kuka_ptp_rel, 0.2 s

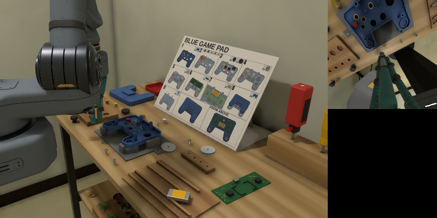R joints 23 -82 19 134 -7 31 38, 337 166 83, -1 1 -100, 21 -98 -1, 13. Torso joints 694. Base. Camera 13 -639 486, 54 74 -41, 81 -59 0

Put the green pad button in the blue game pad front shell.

PTP_REL {A1 -0.32, A2 2.09, A3 -0.32, A4 -1.81, A5 -1.53, A6 2.48, A7 -9.90}
GRIP(9.1)
